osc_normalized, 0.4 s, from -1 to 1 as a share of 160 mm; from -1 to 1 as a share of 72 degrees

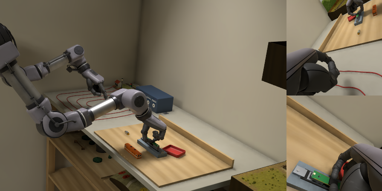R 598 -446 39, 0 0 -100, 96 -28 0, 2, tips 15 32 108, 22 55 110, 5 44 69, -11 40 61, -27 38 55. L 623 12 81, 4 -11 -99, -52 85 -12, 0, tips 33 -78 95, 26 -110 121, 5 -40 64, -11 -37 59, -27 -36 54. Base. Camera -501 -1605 769, 63 71 -32, 77 -64 9

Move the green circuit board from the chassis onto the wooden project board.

[0.000, -0.001, 0.052, 0.000, 0.000, 0.000, 1.00, 0.000, 0.000, 0.000, 0.000, 0.000, 0.000, 0.000, 0.000, -0.009, 0.000, 0.000, 0.000, 0.000, 0.000, 0.000, 0.000, 0.000, 0.000, 0.000, 0.000, 0.000, 1.00, 0.000, 0.000, 0.000, 0.000, 0.000, 0.000, 0.000, 0.000, 0.000, 0.000, 0.000, 0.000, 0.000, 0.000, 0.000, 0.000, 0.000, 0.000]
